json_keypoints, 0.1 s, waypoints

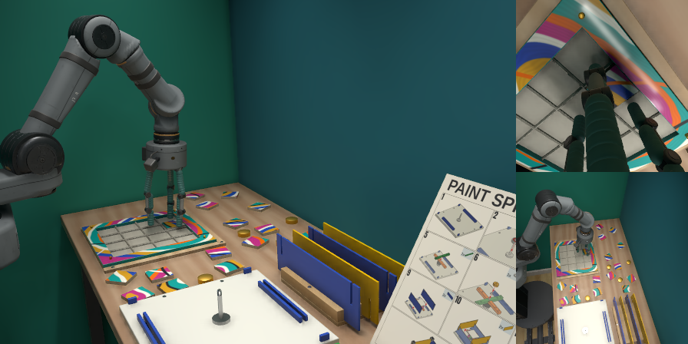R 514 124 32, -9 0 -100, 100 0 -9, 68. Base. Camera 138 -1195 522, 42 87 -27, 89 -45 -5
{"arm": {"points": [524.4, 123.9, 151.1, 470.0, 123.7, 35.5, 557.4, 123.7, 27.7]}, "base": [0.0, 0.0, 0.000]}

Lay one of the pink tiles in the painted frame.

{"arm": {"points": [524.7, 123.4, 157.7, 469.6, 124.0, 42.5, 557.0, 123.5, 34.1]}, "base": [0.0, 0.4, 0.000]}
